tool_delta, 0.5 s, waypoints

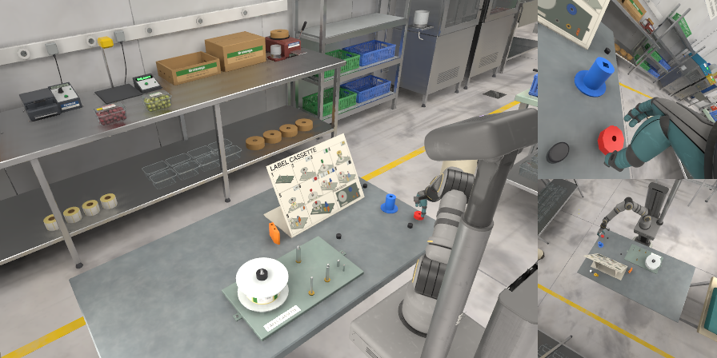R 574 1016 1274, 0 100 0, 4 0 100, 55, tips 13 6 105, 18 74 105, 3 73 105. Base. Camera 1062, -2 55 83, 100 4 0

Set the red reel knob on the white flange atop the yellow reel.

R502499525500500500501i500500500m500500500 B500500500
